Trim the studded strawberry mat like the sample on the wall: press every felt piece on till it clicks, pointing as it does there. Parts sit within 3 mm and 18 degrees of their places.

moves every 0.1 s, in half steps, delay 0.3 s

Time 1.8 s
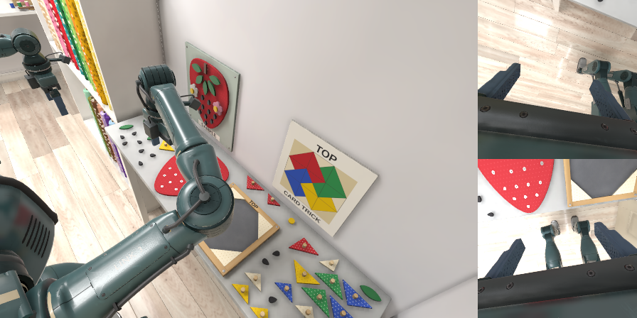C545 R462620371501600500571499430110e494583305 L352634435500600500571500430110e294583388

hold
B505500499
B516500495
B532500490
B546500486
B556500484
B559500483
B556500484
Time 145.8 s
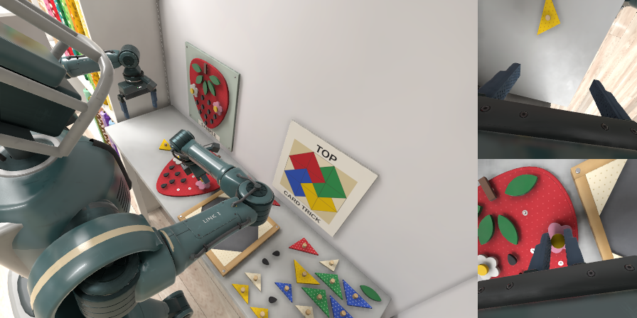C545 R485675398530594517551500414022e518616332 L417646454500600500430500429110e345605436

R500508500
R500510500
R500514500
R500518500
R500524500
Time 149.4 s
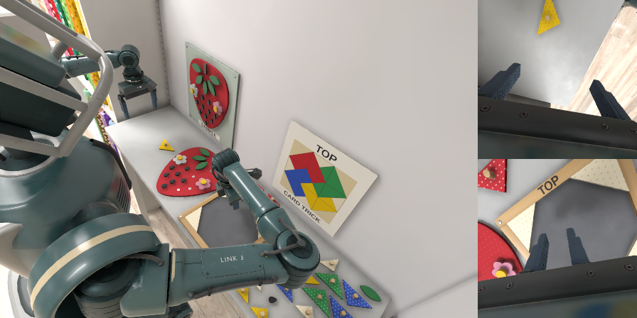C545 R514672367518598507535500406030e535612295 L417646454500600500430500429110e345605436

R584506413497516512500
R581514416497514512500
R570526427497512510500
R554536447497510508500
R532538468
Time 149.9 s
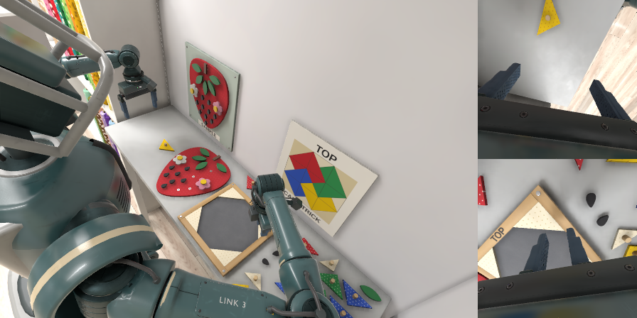C545 R536672344507600502521500402030e535610269 L417646454500600500430500429110e345605436

R514532486500502502500
R503518496
hold
hold
hold
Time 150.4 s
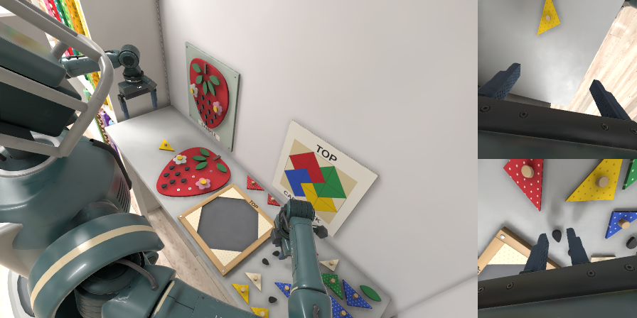C545 R548680332500600500514500401030e533612259 L417646454500600500430500429110e345605436

R496504502500500500494
R493506505500498500500
R495512505
R498516502
R500516500
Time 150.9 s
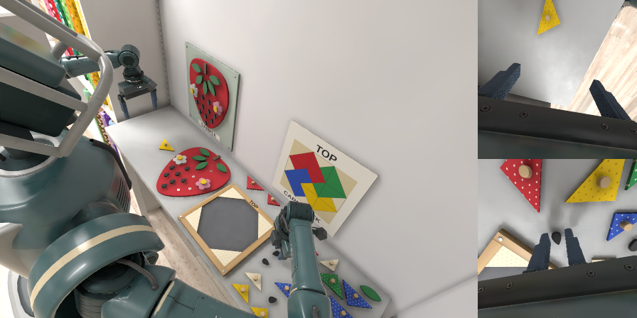C545 R548681332500600500514500401024e533612259 L417646454500600500430500429110e345605436

R500510500500500500489
R500504500
hold
hold
R500500500500500500497
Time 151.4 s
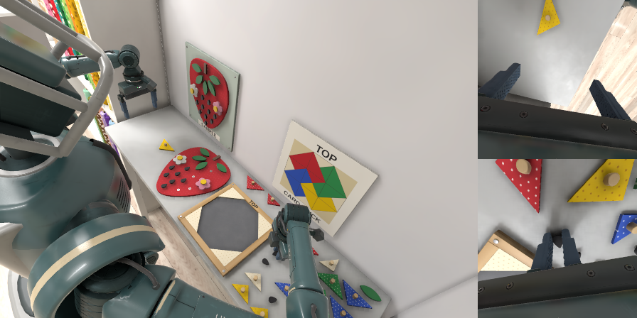C545 R547684332500600500515500401016e533613260 L417646454500600500430500429110e345605436

R500490500
R498476502500502500500
R486456514500514500500
R471444528498528500500
R451452548500546500500
R439470562500560500500
R431486567500568502500e514500563
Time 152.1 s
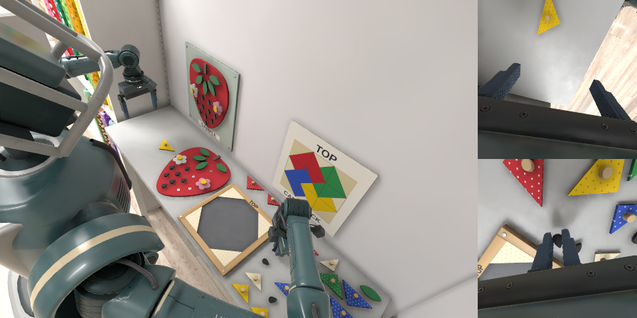C545 R545678334500600500508500400015e533612260 L417646454500600500430500429110e345605436

R432494569500570502500e510506569
R432500569500570502500e507510572
R432502569500568502500e501516578
R431502567500568500500
R432500569500570500500
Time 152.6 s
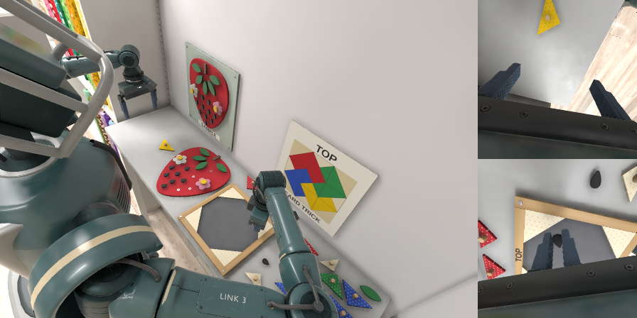C545 R529672351501600500454500411015e536612274 L417646454500600500430500429110e345605436

R430500569500570500500
R432500569500568502500
R432500569500570502500
R432500569500570500500
R430502569500570500500
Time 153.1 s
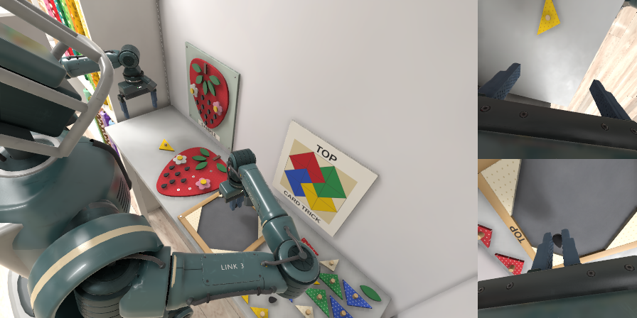C545 R511672368501600500411500454015e535616295 L417646454500600500430500429110e345605436

R432502569500568500500
R433500566502568500500
R432500569502568500500
R432500569500570500500
R433502566500568500500
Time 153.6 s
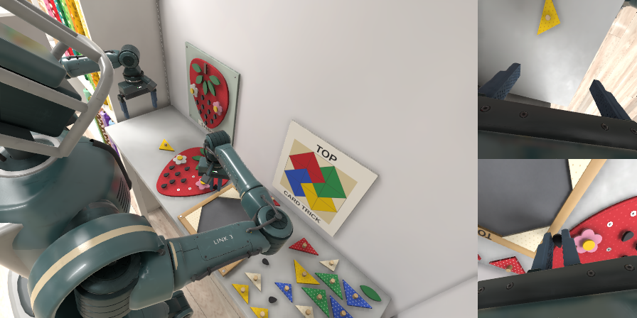C545 R493673387500600499401500514015e527620317 L417646454500600500430500429110e345605436

R443502559502558500500
R453504548502546500500
R468504532500532500500
R480504519500520500500
R491502509502510500500
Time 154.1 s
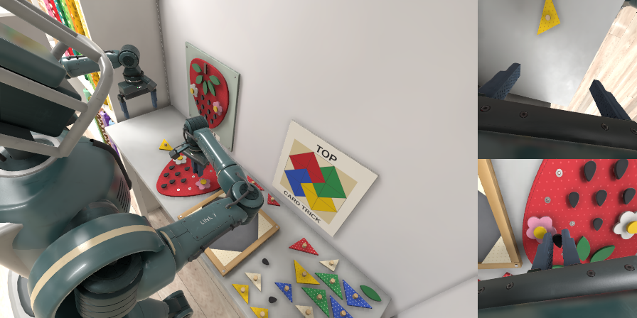C545 R477673403501600500425501566015e512622336 L417646454500600500430500429110e345605436

hold
hold
hold
R498514496500504500500
R493526495500508500493
R493530495500508500493
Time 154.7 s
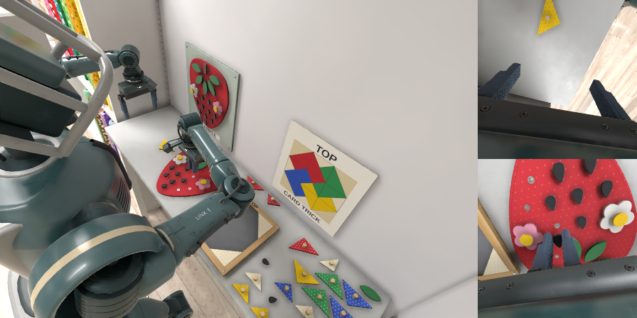C545 R473674407501600500434500575015e507622340 L417646454500600500430500429110e345605436

R496526497500506500493
R498524496
R500520498
R500518500
R500516500
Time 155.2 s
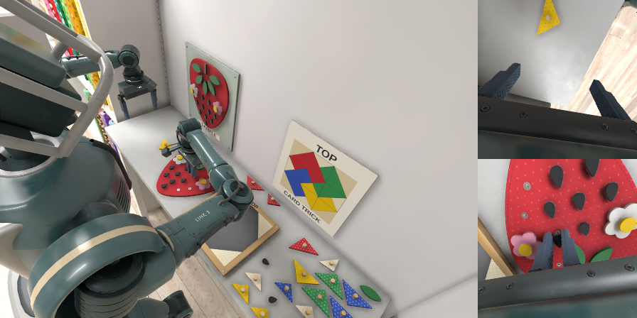C545 R472679406501600500438500579014e507625339 L417646454500600500430500429110e345605436

R500520500
R500526500
hold
hold
R500516500
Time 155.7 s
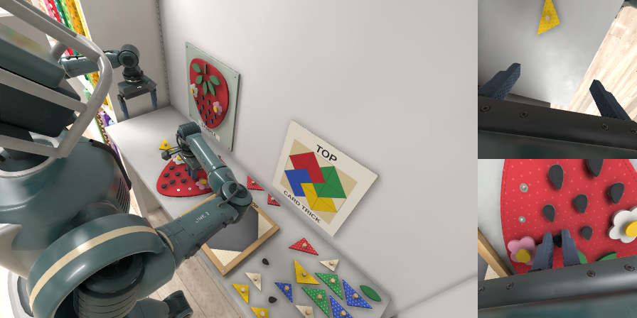C545 R472682406501600501438500579015e506627339 L417646454500600500430500429110e345605436

R500506500
hold
R500504500
hold
hold
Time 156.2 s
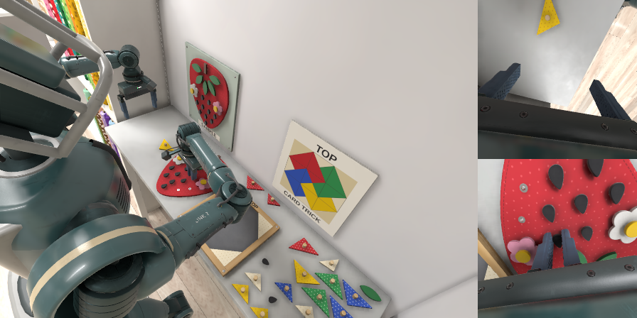C545 R472682406501600500438501579015e506627339 L416646454500600500430500429110e345605436

R500500500500500500500
hold
hold
hold
R500500500500500500510
R500500500500500500508
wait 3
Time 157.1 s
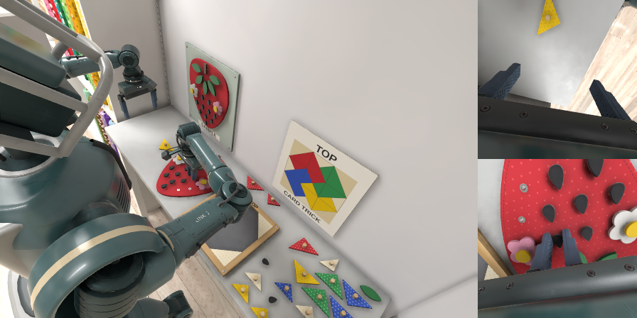C545 R472682406501600500438501579022e506627339 L417646454500600500430500429110e345605436

R500492500500500502500
R500480500
R512466484500490500500
R528456464500478500500
R551462439500462500500
R567476419500450500505
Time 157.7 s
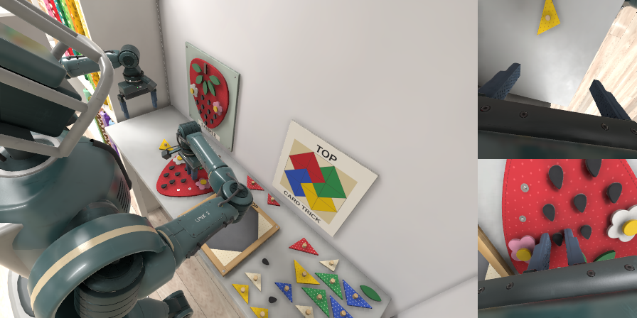C545 R472680406501600500438500579023e507626339 L417646454500600500430500429110e345605436

R576490408498442500500
R575498406498440500500
R577502404498438500500
R577500404500438500500
R579500404500438500500
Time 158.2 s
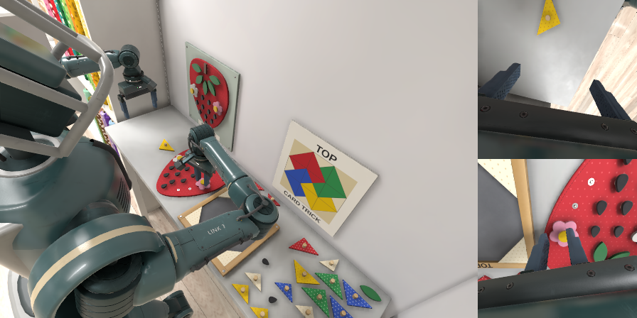C545 R485672389501600501415500552028e522622324 L417646454500600500430500429110e345605436

R579500404500440498500
R579500404498440498500
R575500406498440500500
R575500406498440500500
R577502404500438498500
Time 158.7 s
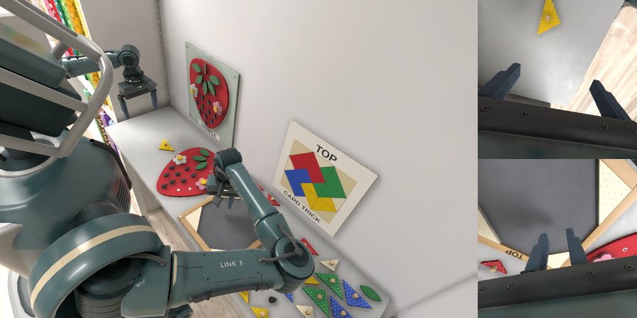C545 R505672364501600501400501500028e534618295 L417646454500600500430500429110e345605436

R577506406500438498500
R576512408500440500500
R563524424498450500500
R549534442498462500500
R530536464500476500500
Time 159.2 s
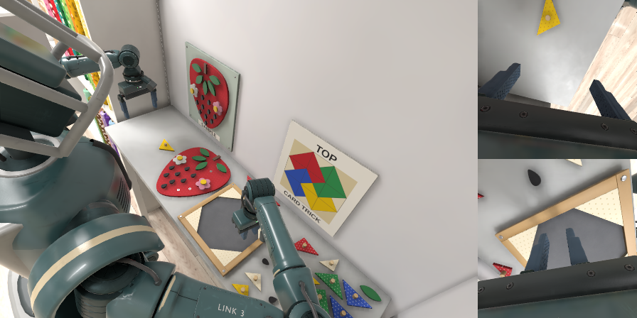C545 R525673339501600500415501448028e534613265 L417646454500600500430500429110e345605436

R514530484500488498500
R505518495500496498500
R502506500
hold
hold
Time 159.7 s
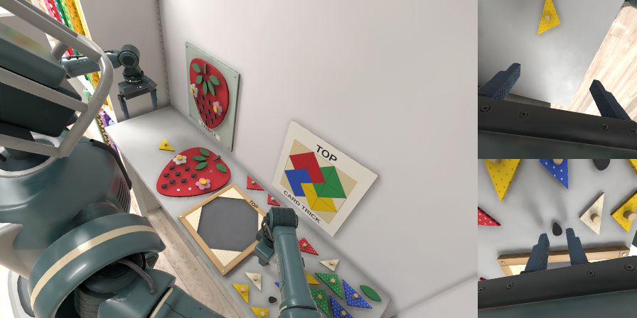C545 R536680326500600500434500425028e530612252 L417646454500600500430500429110e345605436

R500510500500498500496
R500520500
R500520500
R500512500500500500488
R500506500
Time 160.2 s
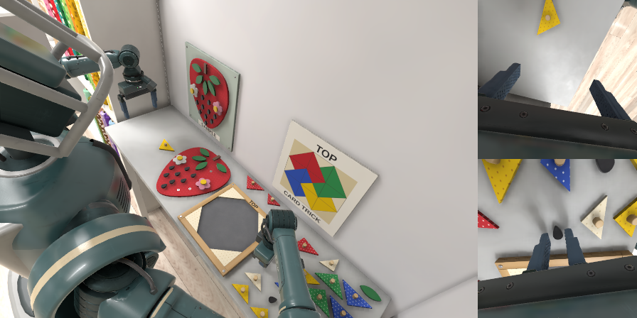C545 R537682326501600500435500424024e530613252 L417646454500600500430500429110e345605436

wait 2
R500500500
R500490500
R496476502500498500500
R486456514500492500500
R471444530500482500500
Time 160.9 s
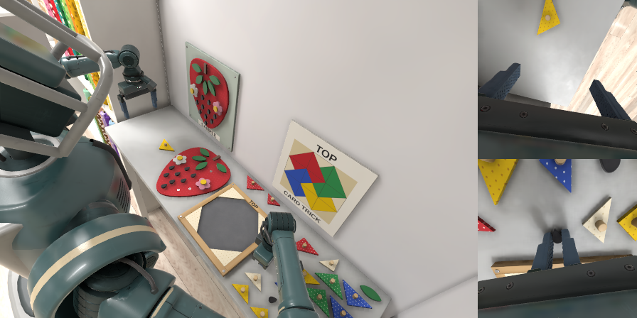C545 R537684326501600500435500424015e530614253 L417646454500600500430500429110e345605436

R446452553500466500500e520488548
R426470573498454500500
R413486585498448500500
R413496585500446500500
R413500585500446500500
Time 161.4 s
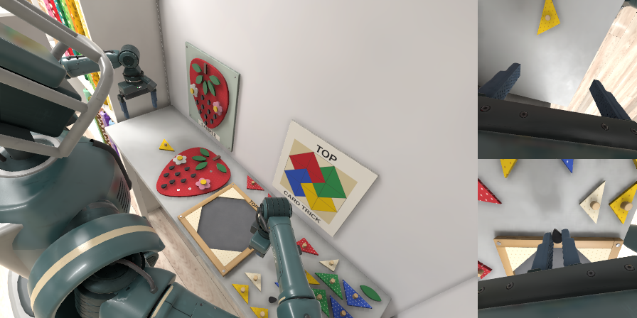C545 R531674332501600500445501416015e532611257 L417646454500600500430500429110e345605436

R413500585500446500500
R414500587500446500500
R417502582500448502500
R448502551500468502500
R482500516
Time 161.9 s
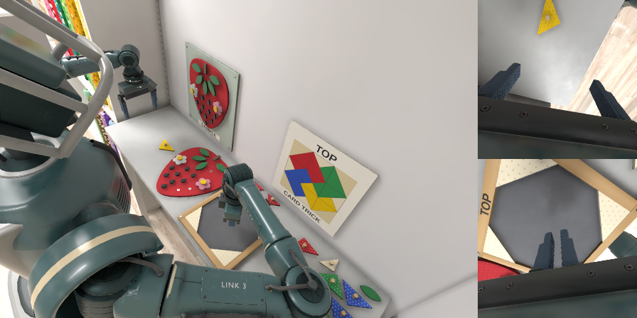C545 R508672354501600499491499400012e536615285 L417646454500600500430500429110e345605436

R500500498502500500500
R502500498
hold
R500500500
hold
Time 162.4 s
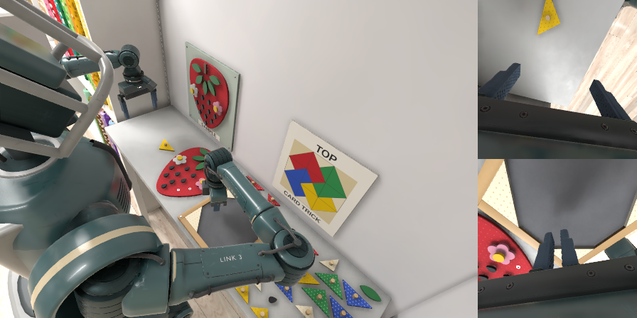C545 R497672365501600500515500401012e534616300 L417646454500600500430500429110e345605436

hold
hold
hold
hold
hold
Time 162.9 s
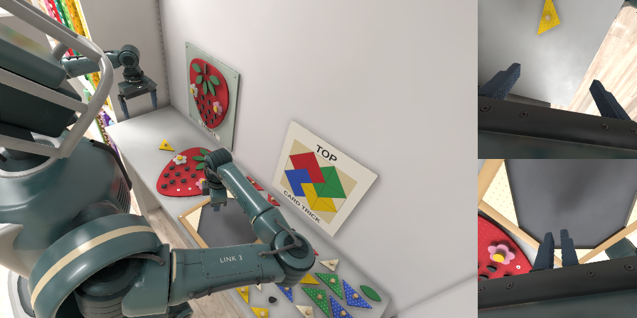C545 R497672365501600500515500401012e534616300 L417646454500600500430500429110e345605436

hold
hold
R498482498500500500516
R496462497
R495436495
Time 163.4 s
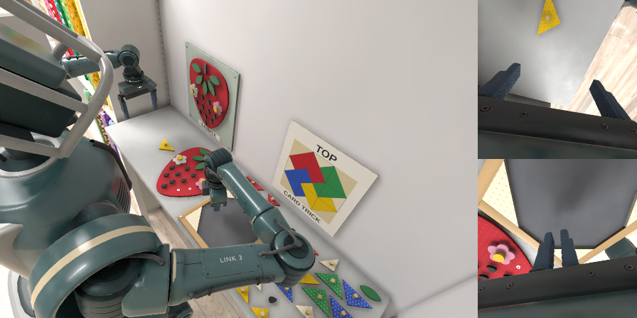C545 R497672365501600500515500401012e534616300 L417646454500600500430500429110e345605436

R493420493
R493422493
R495436495
R496458497
R498474498
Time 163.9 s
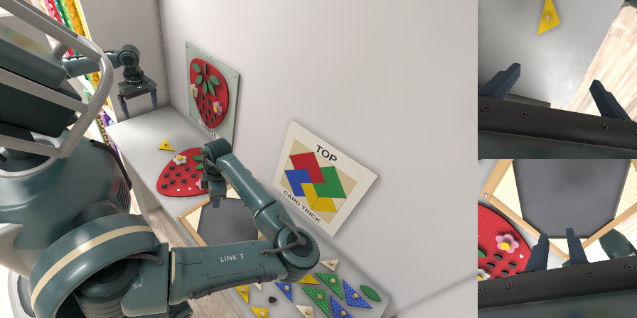C545 R496661364501600500515500401028e535610300 L417646454500600500430500429110e345605436

R500488498
hold
hold
hold
hold
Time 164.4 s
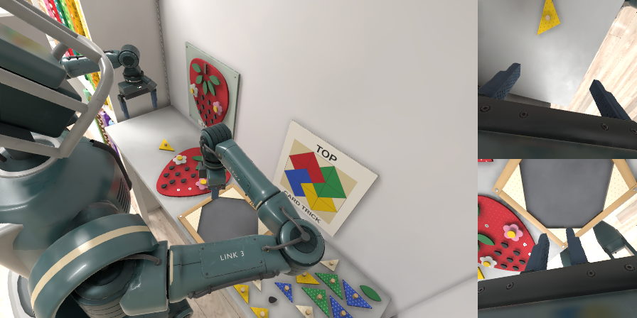C545 R495650363501600500515500401028e535605301 L417646454500600500430500429110e345605436

hold
hold
hold
R512502480500498500500
R529506458500496500500
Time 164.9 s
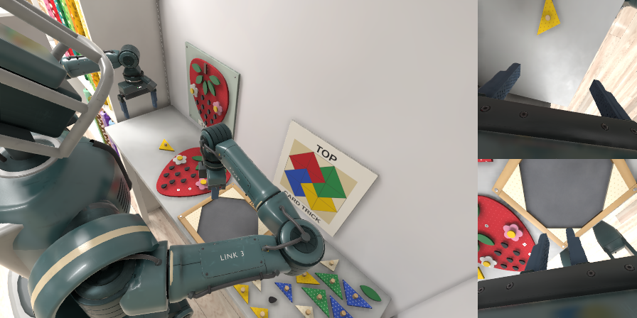C545 R495650363501600500515500401028e535605301 L417646454500600500430500429110e345605436

R550518430500496500500
R564532410500494500500
R569544401500494500500
R569552403500494500500
R567556405500494500500
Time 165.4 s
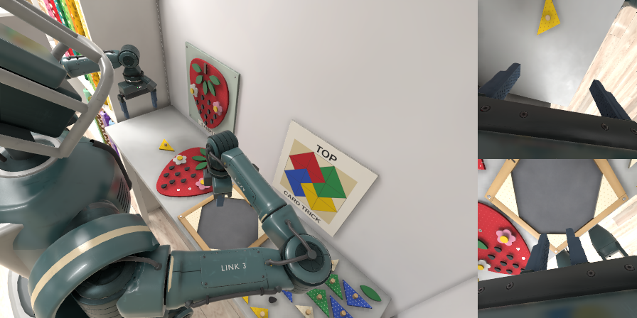C545 R500652355501600500517500401028e537606290 L417646454500600500430500429110e345605436

R567556405500494500500
R567552401
R569546401498494498500
R573536401498494498500
R573532401500494500500
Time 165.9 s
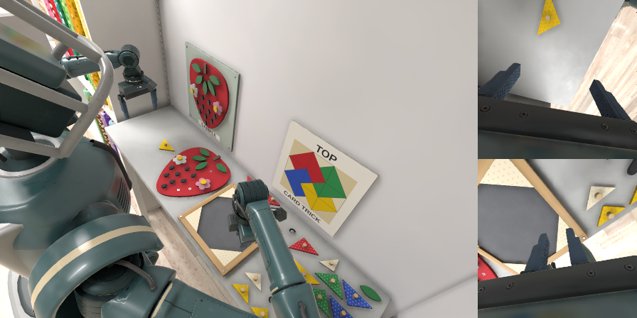C545 R518665330500600501523501403028e532610256 L417646454500600500430500429110e345605436

R560534414500496500500
R543538436500496500500
R526536465
R512528484
R503516496
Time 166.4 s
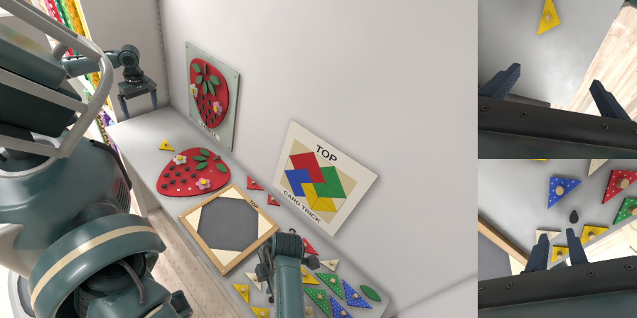C545 R536675305500600500527500404028e519606233 L417646454500600500430500429110e345605436

hold
hold
hold
R498510500500498500496
R498520500500496500500
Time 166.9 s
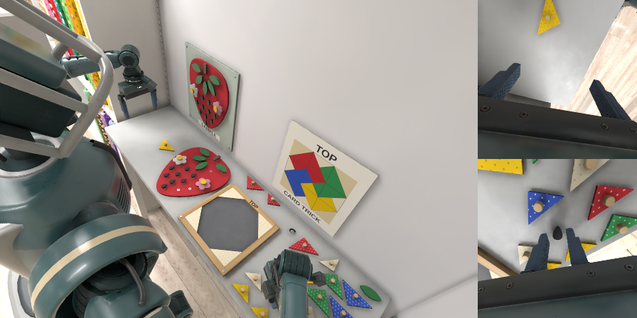C545 R539681300500600500528500404028e517605231 L417646454500600500430500429110e345605436

R498520498
R500512500500500500489
hold
hold
hold
R500500500500500500497
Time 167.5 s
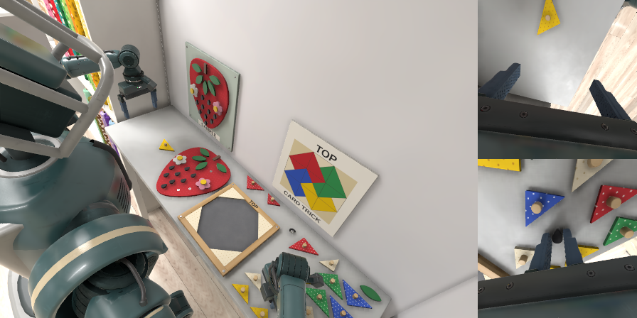C545 R539685300500600500530500405016e518606232 L417646454500600500430500429110e345605436

R500490500
R498476502
R490456513500496500500
R476444531500492500500
R457452560500488500500
R439470580500484500500e543512555
R430484591500480500500
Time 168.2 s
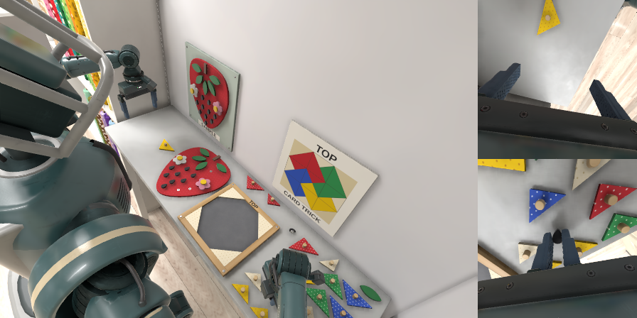C545 R538680301500600500530500405015e517605231 L417646454500600500430500429110e345605436

R429494595500478500500
R429500595500480500500
R429500595500480500500
R427500595500480502500
R429500595500480502500
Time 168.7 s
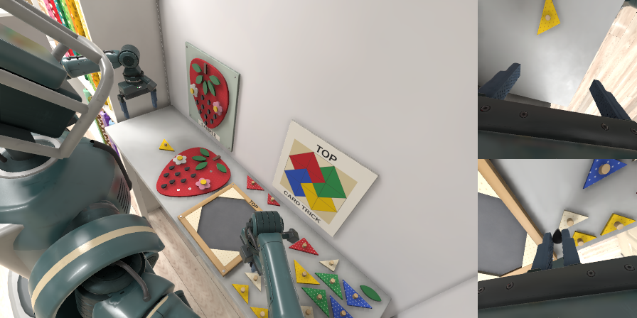C545 R523672321500600500544500410015e527609246 L417646454500600500430500429110e345605436

R431500593500480500500
R429500595500480500500e505512628
R429500595500480500500
R429500595502480500500
R429500593502478500500
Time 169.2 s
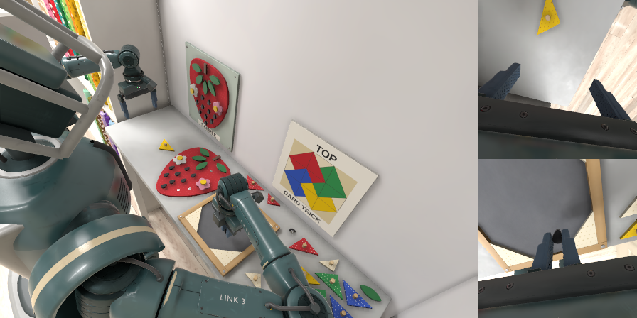C545 R505672346500600499560500420015e536616278 L417646454500600500430500429110e345605436

R427500595502478502500
R429500595500480502500
R431502593500480500500
R441502580502482500500
R453502564502486500500
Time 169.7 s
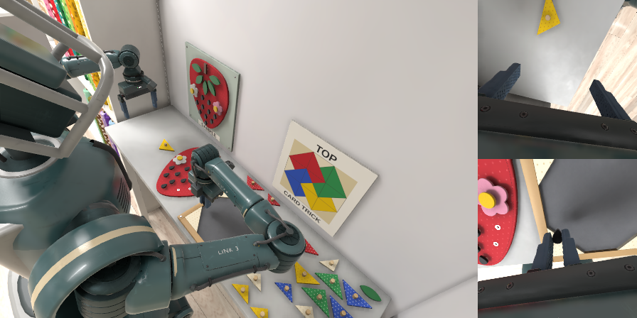C545 R486672371500600500574500433015e530618310 L417646454500600500430500429110e345605436

R469504544502492500500
R481506528502494500500
R492504513
hold
hold
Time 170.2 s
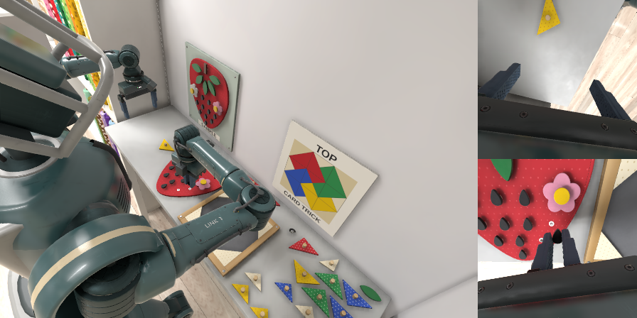C545 R472673390500600499582499443015e518618331 L417646454500600500430500429110e345605436

R502518500500500500492
R502536502
R502540502
R502534500
R500526500
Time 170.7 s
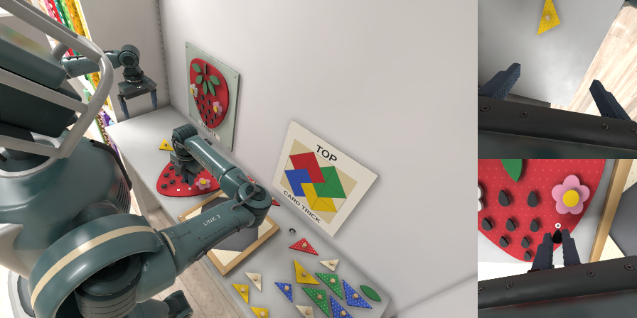C545 R471675391500600500583500445015e517619332 L417646454500600500430500429110e345605436

R502520500
R500518500
R500524500
hold
hold
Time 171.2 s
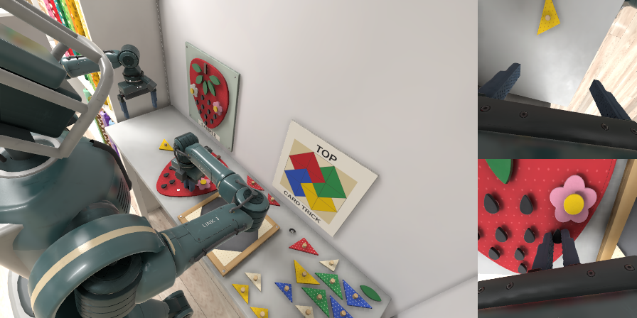C545 R471682391500600500583500445014e516622332 L417646454500600500430500429110e345605436

R502512500
R502504500500500502510
R502500500500500502508
hold
hold
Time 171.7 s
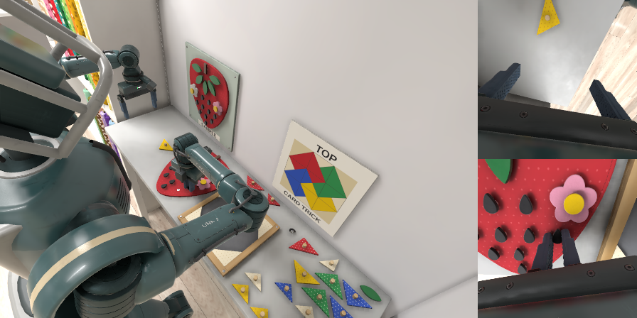C545 R471682391501600500583499444016e516623332 L416646454500600500430500429110e345605436

hold
hold
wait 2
R500486500
R504472500
R521460493502500498500
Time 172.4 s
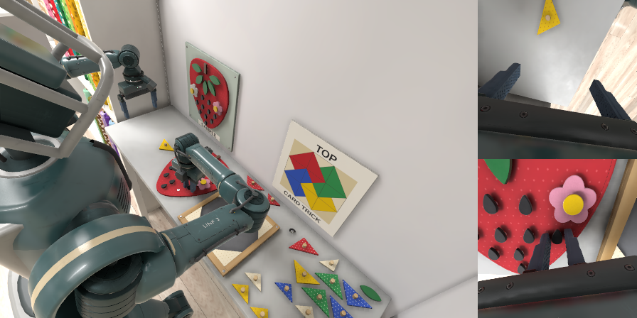C545 R471682391500600500583500444023e516623331 L417646454500600500430500429110e345605436

R544454485504500498500
R574464475505500495500
R599478468507500493484
R609492465509500493500
R612496462511500495500
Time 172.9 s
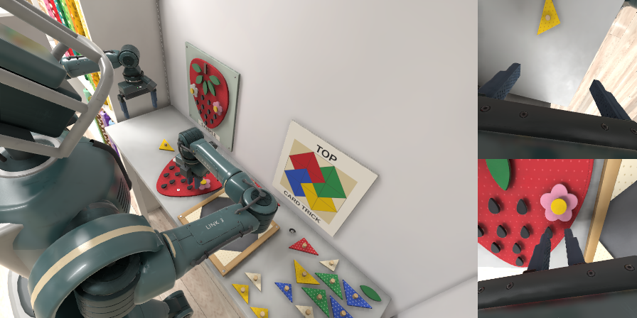C545 R477674389501600502583500444023e520618329 L417646454500600500430500429110e345605436

R612500462509502495500
R612500462509502493500
R611500465509500493500
R610500463509500493500
R610500463509500493500
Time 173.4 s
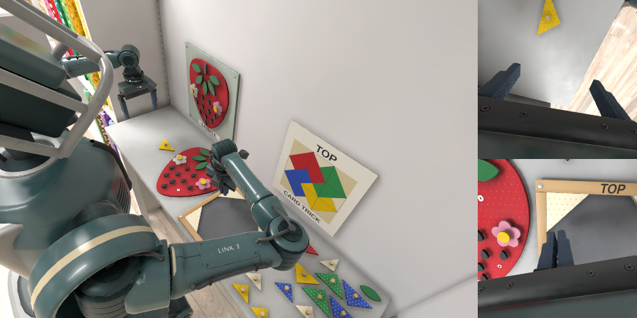C545 R506672380507599511583501444004e532615307 L417646454500600500430500429110e345605436

R610500463509500493500
R613500464511502493500
R611500465511502493500
R610504463509500491500
R607508465509500493500
